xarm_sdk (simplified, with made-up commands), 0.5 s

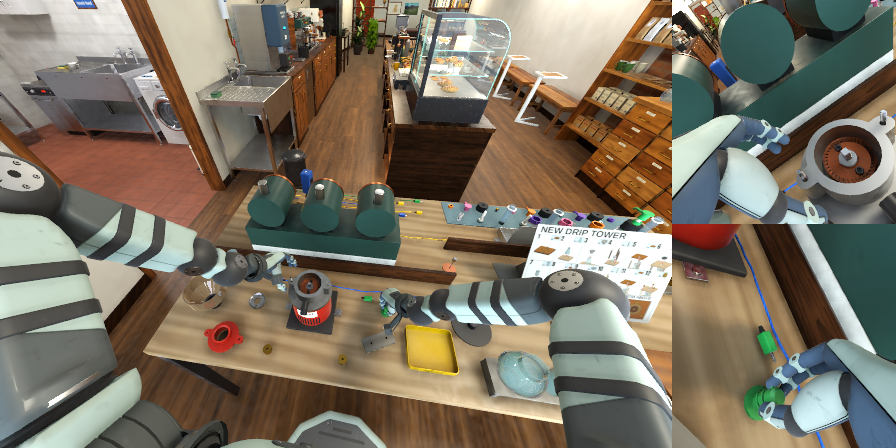R 493 -91 832, 0 0 -100, 86 50 0, 12, tips 12 25 104, 20 48 105, 5 51 105, -9 36 46. L 455 208 1008, 1 -34 -94, -100 -4 1, 68, tips 12 1 104, 20 -80 106, 5 -80 105, -8 -34 55. Base. Head 10 45. Camera 135 15 1563, 69 12 -71, 17 -98 0
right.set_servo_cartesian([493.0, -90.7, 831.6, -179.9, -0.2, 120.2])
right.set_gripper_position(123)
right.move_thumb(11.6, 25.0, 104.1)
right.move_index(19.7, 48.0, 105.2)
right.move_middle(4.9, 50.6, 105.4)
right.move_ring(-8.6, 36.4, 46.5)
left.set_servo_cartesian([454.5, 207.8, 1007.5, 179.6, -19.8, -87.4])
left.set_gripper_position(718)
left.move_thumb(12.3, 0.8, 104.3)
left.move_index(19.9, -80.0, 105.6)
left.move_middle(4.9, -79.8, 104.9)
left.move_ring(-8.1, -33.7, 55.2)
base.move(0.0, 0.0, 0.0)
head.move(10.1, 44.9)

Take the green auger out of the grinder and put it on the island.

right.set_servo_cartesian([492.9, -89.1, 829.6, -179.9, -0.1, 120.2])
right.set_gripper_position(0)
right.move_thumb(12.5, 35.2, 101.3)
right.move_index(18.6, 43.4, 103.9)
right.move_middle(5.2, 45.0, 102.3)
right.move_ring(-8.6, 36.4, 46.4)
left.set_servo_cartesian([454.6, 207.8, 1007.5, 179.6, -19.8, -87.4])
left.set_gripper_position(720)
left.move_index(19.8, -80.4, 105.4)
left.move_middle(4.9, -79.6, 104.9)
left.move_ring(-8.2, -33.6, 55.3)
base.move(-0.1, 0.1, 0.0)
